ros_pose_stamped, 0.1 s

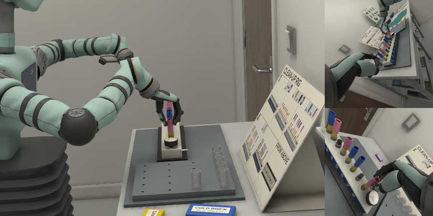R 540 -100 117, 5 6 -100, 95 30 6, 15, tips 13 25 105, 21 54 106, 5 51 105. L 429 288 144, 17 -20 -97, -62 74 -26, 0, tips 28 -65 80, 24 -92 102, 5 -34 53. Base. Camera 549 -1659 576, -2 97 -26, 100 0 -7
right_pose: {position: {x: 0.5396, y: -0.1003, z: 0.1172}, orientation: {x: 0.589, y: 0.807, z: 0.037, w: 0.002}}
right_gripper: {position: 0.0150}
right_thumb: {thumb_x: 0.0128, thumb_y: 0.0252, thumb_z: 0.1051}
right_index: {index_x: 0.0208, index_y: 0.0544, index_z: 0.1059}
right_middle: {middle_x: 0.0054, middle_y: 0.0512, middle_z: 0.1054}
left_pose: {position: {x: 0.4286, y: 0.2875, z: 0.1445}, orientation: {x: -0.339, y: 0.932, z: -0.123, w: 0.044}}
left_gripper: {position: 0.0000}
left_thumb: {thumb_x: 0.0277, thumb_y: -0.0655, thumb_z: 0.0796}
left_index: {index_x: 0.0242, index_y: -0.0922, index_z: 0.1021}
left_middle: {middle_x: 0.0045, middle_y: -0.0336, middle_z: 0.0535}
base: {forward: 0.0000, left: 0.0000, turn_left: 0.000}

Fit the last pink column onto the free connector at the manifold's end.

right_pose: {position: {x: 0.5394, y: -0.0999, z: 0.1212}, orientation: {x: 0.589, y: 0.807, z: 0.037, w: 0.003}}
right_gripper: {position: 0.0345}
right_thumb: {thumb_x: 0.0128, thumb_y: 0.0131, thumb_z: 0.1051}
right_index: {index_x: 0.0198, index_y: 0.0655, index_z: 0.1059}
right_middle: {middle_x: 0.0054, middle_y: 0.0643, middle_z: 0.1054}
left_pose: {position: {x: 0.4285, y: 0.2877, z: 0.1445}, orientation: {x: -0.339, y: 0.932, z: -0.123, w: 0.044}}
left_thumb: {thumb_x: 0.0278, thumb_y: -0.0664, thumb_z: 0.0793}
left_index: {index_x: 0.0244, index_y: -0.0921, index_z: 0.1020}
left_middle: {middle_x: 0.0045, middle_y: -0.0341, middle_z: 0.0532}
